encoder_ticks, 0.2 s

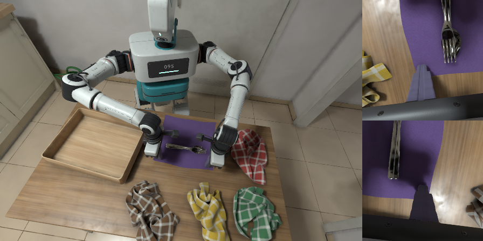R joints 112 30 -112 91 -70 75 -10, 500 -125 14, 4 7 -100, 91 -41 0, 0. L joints 109 7 -124 51 -50 79 -80, 591 83 14, -3 -8 -100, -91 41 -1, 0. Torso joints 197. Base. Camera 870 -168 800, -56 20 -80, 26 96 6
3320,2390,779,3087,1246,2904,1939,0,3292,2122,637,2626,1479,2943,1136,0,197,0,0,2048

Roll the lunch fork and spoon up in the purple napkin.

3318,2391,780,3088,1248,2903,1935,1,3290,2121,638,2621,1481,2949,1133,0,196,0,0,2048
